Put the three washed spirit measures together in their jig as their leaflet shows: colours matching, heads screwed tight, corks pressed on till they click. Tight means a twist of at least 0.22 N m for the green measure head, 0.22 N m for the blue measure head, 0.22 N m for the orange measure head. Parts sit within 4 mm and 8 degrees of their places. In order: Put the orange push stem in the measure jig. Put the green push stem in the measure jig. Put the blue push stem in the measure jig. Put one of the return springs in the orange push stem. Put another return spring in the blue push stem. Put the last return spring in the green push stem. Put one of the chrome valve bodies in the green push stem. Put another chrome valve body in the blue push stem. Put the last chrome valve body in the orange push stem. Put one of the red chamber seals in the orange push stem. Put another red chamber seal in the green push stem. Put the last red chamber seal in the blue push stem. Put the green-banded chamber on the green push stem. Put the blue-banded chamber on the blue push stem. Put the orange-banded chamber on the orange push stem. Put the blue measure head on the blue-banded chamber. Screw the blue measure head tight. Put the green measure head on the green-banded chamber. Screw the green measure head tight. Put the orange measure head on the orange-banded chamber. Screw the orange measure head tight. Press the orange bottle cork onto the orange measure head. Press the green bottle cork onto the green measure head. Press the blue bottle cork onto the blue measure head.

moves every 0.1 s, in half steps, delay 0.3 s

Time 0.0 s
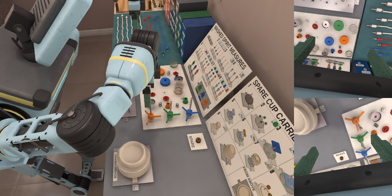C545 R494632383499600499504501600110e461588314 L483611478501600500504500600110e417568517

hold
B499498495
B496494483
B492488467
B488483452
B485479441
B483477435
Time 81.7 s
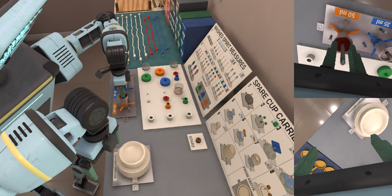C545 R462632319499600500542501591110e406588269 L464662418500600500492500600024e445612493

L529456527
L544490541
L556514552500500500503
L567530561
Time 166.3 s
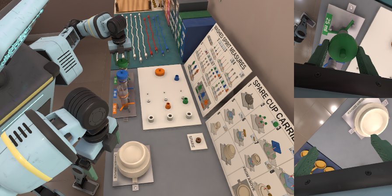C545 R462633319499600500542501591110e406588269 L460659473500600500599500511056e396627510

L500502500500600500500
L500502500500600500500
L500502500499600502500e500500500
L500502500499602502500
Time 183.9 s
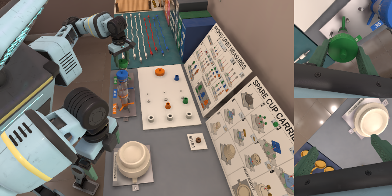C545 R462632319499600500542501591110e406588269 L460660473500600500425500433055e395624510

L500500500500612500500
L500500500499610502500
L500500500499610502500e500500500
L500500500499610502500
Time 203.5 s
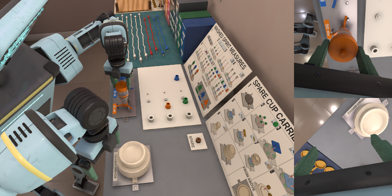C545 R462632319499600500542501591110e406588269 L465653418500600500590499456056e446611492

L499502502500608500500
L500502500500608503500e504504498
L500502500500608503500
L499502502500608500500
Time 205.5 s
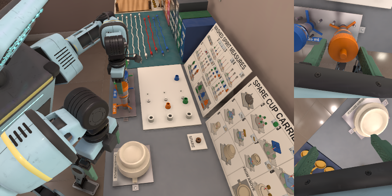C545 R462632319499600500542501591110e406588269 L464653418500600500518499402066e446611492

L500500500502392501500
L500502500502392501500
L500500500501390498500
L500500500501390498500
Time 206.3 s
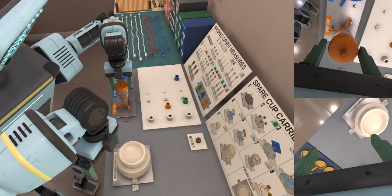C545 R462632319499600500542501591110e406588269 L464653418500600500597500525066e446610492

L500500500500390500500
L500500500500390500500
L500500500500390500500
L500500500501392498500e503504500
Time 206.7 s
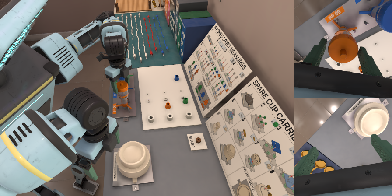C545 R462632319499600500542501591110e406588269 L464653418500600500555500583066e446611492

L500500500501392498500
L500500500500390500500
L500498500500390500500
L500500500500390500500
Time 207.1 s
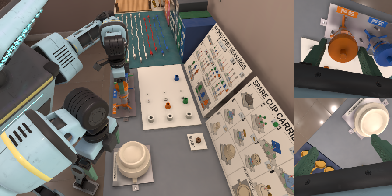C545 R462632319499600500542501591110e406588269 L464653418500600501466500594066e446611492

L500500500500392500500
L500500500500398500484e500502500
L500500500500434500500
L500500500500474500500
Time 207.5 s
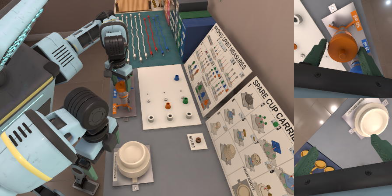C545 R462632319499600500542501591110e406588269 L464653418500600500408500539066e446610492

hold
hold
L500500500500548500500
L500500500500594500490
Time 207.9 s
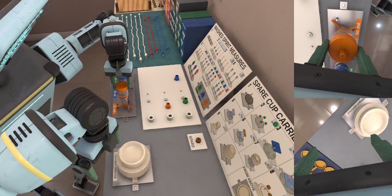C545 R462632319499600500542501591110e406588269 L464653418500600500400500509056e446610492

L500502500500608500500
L500502500500608500500e503506500
L500500500499610502500
L500500500499610502500
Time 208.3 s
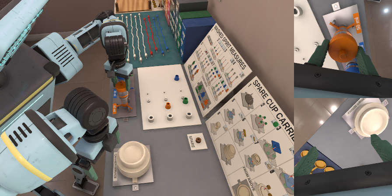C545 R462632319499600500542501591110e406588269 L464653418500600500414500552056e446610492

L500500500499608502500
L498500499499610502500
L498500499499610502500
L498500499499610502500e502506501
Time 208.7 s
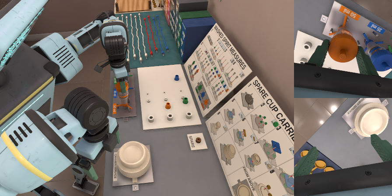C545 R463632319499600500542501591110e406588269 L464653418500600500480500598056e446610492

L500500500499610502500
L500502500499610502500
L498502499499610502500
L498502499499610502500
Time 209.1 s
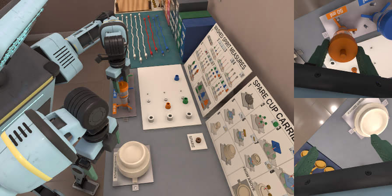C545 R463632319499600500542501591110e406588269 L465653418501600500559499581056e446611492

L498502499500610503500
L497500500500610503500e503506500
L497500500500608503500
L499502502500608503500
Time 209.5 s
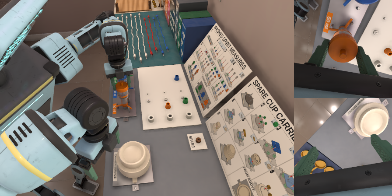C545 R462632319499600500542501591110e406588269 L465653418501600500599499511056e446611492

L499500502500610503500
L499500502500610503500
L499502502502610501500
L499500502502608501500
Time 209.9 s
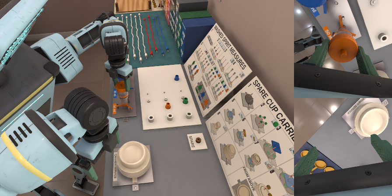C545 R462632319499600500542501591110e406588268 L465653418501600499575499434056e446611492

L499500502502610501500e505504497
L499502502502610501500
L499502502502610501500
L500500500500610500500
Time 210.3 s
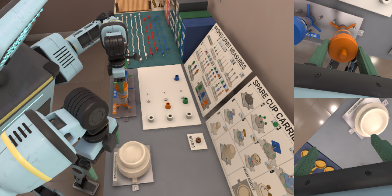C545 R462632319499600500542501591110e406588268 L464653418500600499502499400056e446611492

L502502501500610500500
L502502501500602500510
L500500500500562500500
L500500500500514500500e503506500
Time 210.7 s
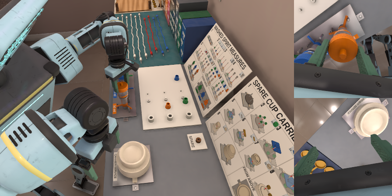C545 R462632319499600500542501591110e406588269 L464653418500600500427500431056e446611492

L500500500500456500500
L500500500501410498500
L500500500501392498500
L500500500500390500500
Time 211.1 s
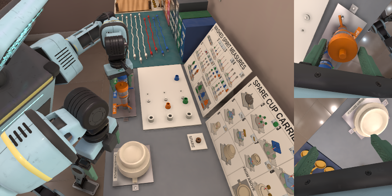C545 R462632319499600500542501591110e406588269 L464653418499600500410499457066e447612492

L500500500500392500500
L500500500501392498500e503504500
L500500500501390498500
L500500500500392500500
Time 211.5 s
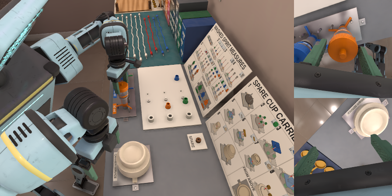C545 R462632319499600500542501591110e406588269 L464653418500600500468499405066e446611492

L500500500500392500500
L500500500500390500500
L500500500500390500500
L500500500500392500500
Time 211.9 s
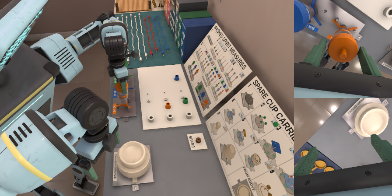C545 R462632319499600500542501591110e406588269 L464653418500600500548500412066e446611492

L500500500500390500500e503502497
L500500500500390500500
L500500500502392501500
L500500500500392500500
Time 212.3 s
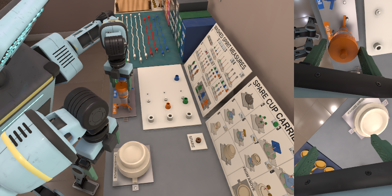C545 R462632319499600500542501591110e406588269 L464653418500600499597500476066e446611492

L500500500501390498500
L500500500501390498500e504504498
L500500500500392500500
L500500500500392500500
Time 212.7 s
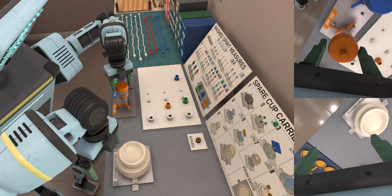C545 R462632319499600500542501591110e406588269 L464653418501600500577499564066e446610492

L500500500500390500500
L500500500500390500500
L500500500500390500500
L500500500500392500500
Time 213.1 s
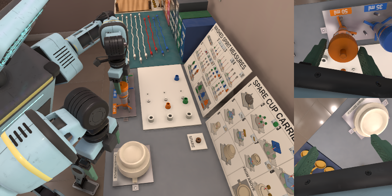C545 R462632319499600500542501591110e406588269 L464653418501600500516500599066e446611492

L500500500500392500500e501502498
L500500500500392500500
L500500500501390498500
L500500500501398498484
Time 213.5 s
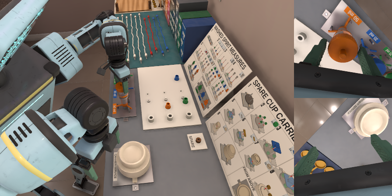C545 R462632319499600500542501591110e406588269 L464653418500600500438500579066e446610492

L500500500500434500500
L500500500500474500500
hold
hold
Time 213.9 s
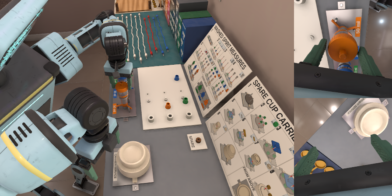C545 R462632319499600500542501591110e406588269 L464653418500600500401500510056e446610492

hold
L500500500500500500492
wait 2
L500500500500546500500e502506501
L500500500499594502500
L500500500499608502500
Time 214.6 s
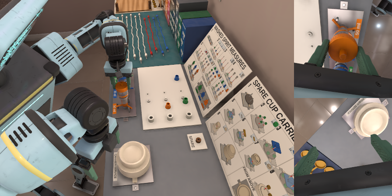C545 R462632319499600500542501591110e406588269 L464653418500600501400500508056e446610492

L500500500499608502500
L500500500499610502500
L498500499499610502500e502506501
L498500499499610502500
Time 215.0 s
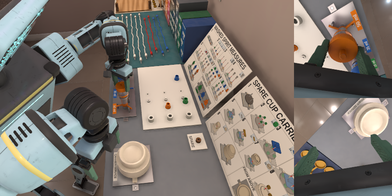C545 R462632319499600500542501591110e406588269 L464653418500600500433500574056e446610492

L500500500500610500500
L500500500500610500500
L500500500499610502500
L500500500499610502500
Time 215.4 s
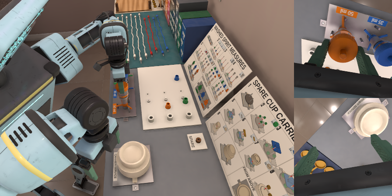C545 R462632319499600500542501591110e406588269 L464653418500600500510500599056e446611492

L498500499499610502500e502506501
L498500499499610502500
L498500499499610502500
L498500499499610502500
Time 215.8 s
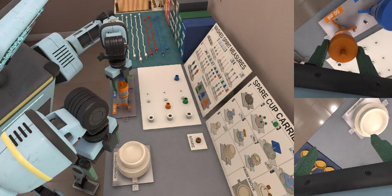C545 R463632319499600500542501591110e406588269 L465653418500600500574500567056e446610492

L498500499499610502500
L497500500499610502500
L499500502500608503500e502506501
L499500502500610503500
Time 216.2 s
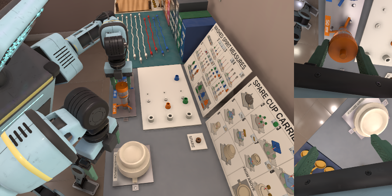C545 R463632319499600500542501591110e406588269 L465653418501600500600499491056e446611492

L499500502500612503500
L497500500502610501500
L497500500502610501500
L499500502502610501500
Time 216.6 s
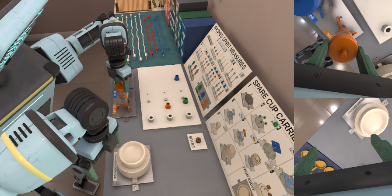C545 R463632319499600500542501591110e406588269 L465653418501600499560499420056e446612492

L502500501502610501500e506506499
L500500500502610501500
L500500500502610501500
L499500502500610500500
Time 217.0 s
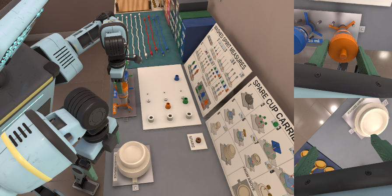C545 R462632319499600500542501591110e406588269 L464653418500600499481499402056e446611492

L499500502499600502510
L500500500500562500500
L502500501500514500500
L500500500500456500500
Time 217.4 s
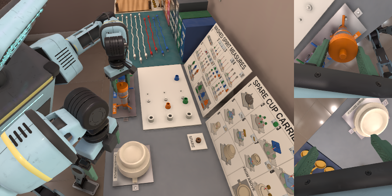C545 R462632319499600500542501591110e406588269 L464653418500600500415500447056e446612492

L500500500500410500500
L500500500500394500500e501502498
L500500500500392500500
L500500500500390500500
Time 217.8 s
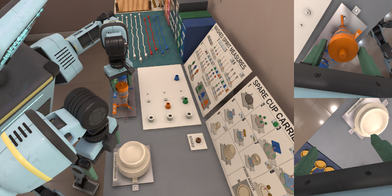C545 R462632319499600500542501591110e406588269 L464654418500600500419500442066e446611492

L500498500501390498500
L500500500503390500500
L500500500502390501500e504504498
L500500500500392500500
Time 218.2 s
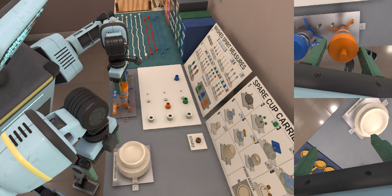C545 R462632319499600500542501591110e406588269 L464653418500600499498499400066e446611492

L500502500500392500500
L500500500501390498500
L500500500501390498500
L500500500500390500500
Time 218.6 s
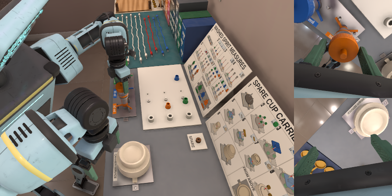C545 R462632319499600500542501591110e406588269 L464654418500600500572500431066e446611492

L500500500500390500500
L500500500500390500500e502504501
L500500500500390500500
L500500500500390500500
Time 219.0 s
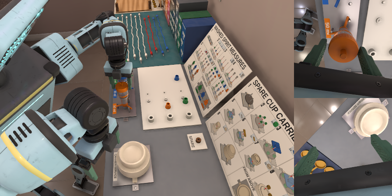C545 R462632319499600500542501591110e406588269 L464654418500600500600500507066e446611492

L500500500500392500500
L500500500500392500500
L500500500500392500500
L500500500500390500500e503502497
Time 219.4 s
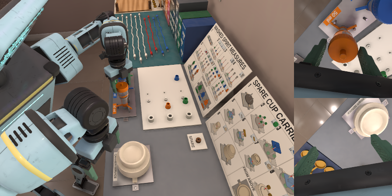C545 R462632319499600500542501591110e406588269 L464653418500600500570500572066e446611492

L500500500502390501500
L500500500502390501500
L500500500501390498500
L500500500501392498500
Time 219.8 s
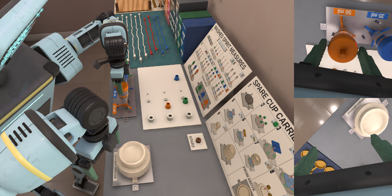C545 R462632319499600500542501591110e406588269 L464654418500600500495500600066e446611492

L500500500500390500500e500502500
L500500500500390500500
L500500500501398498484
L500498500501436498500
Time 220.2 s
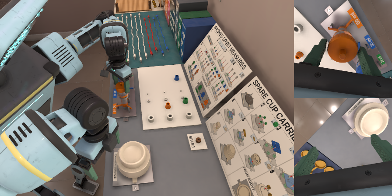C545 R462632319499600500542501591110e406588269 L464653418500600501423500564066e446610492

L500500500500476500500
hold
hold
hold
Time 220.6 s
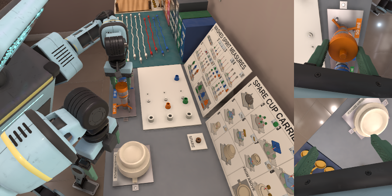C545 R462632319499600500542501591110e406588269 L464653418500600501400500509056e446610492

L498500499500500500490
hold
L500500500
hold
L500500500500508500500
L500500500500546500500
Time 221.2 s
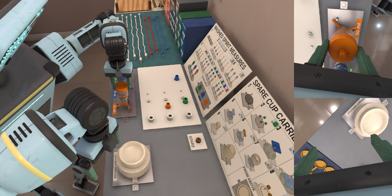C545 R462632319499600500542501591110e406588269 L464653418500600501400500508056e446610492

L500500500499588502500e503508500
L500500500499606502500
L500502500499608502500
L500500500500608500500
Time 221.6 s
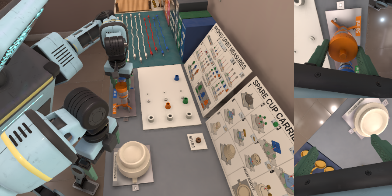C545 R462632319499600500542501591110e406588269 L464653418500600501405500532056e446610492

L498500499499610502500
L498500499499610502500
L500500500499610502500
L500500500499610502500e502508501
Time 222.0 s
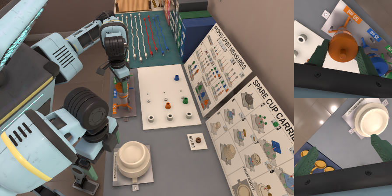C545 R462632319499600500542501591110e406588269 L464653418501600501459500591056e446610492

L500500500499608502500
L498502499499610502500
L498500499499610502500
L498500499499610502500
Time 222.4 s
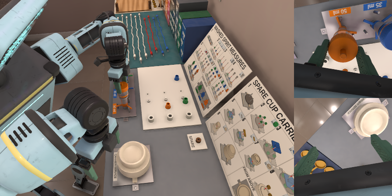C545 R462632319499600500542501591110e406588269 L465654418500600500540500592056e446611492

L498500499499610502500
L497500500500610503500
L497500500500610503500e503506500
L499500502500610503500
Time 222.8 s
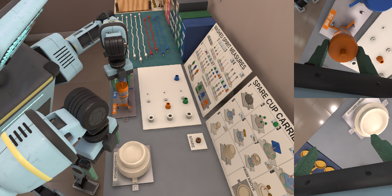C545 R463632319499600500542501591110e406588269 L465654418501600500597499522056e446611492

L499500502500610503500
L499500502500610503500
L497500500502610501500
L497500500502610501500
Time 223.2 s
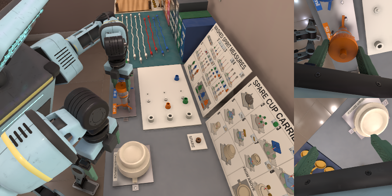C545 R463632319499600500542501591110e406588268 L465654418501600499587499451056e446612492

L499500502502610501500
L499500502502610501500e506508499
L500500500502610501500
L502502501502610501500
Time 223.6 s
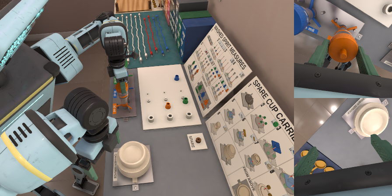C545 R462632319499600500542501591110e406588269 L464654418501600499523499403056e446611492

L502500501500610500500
L499500502500610500500
L499500502500602500510
L500500500500562500500
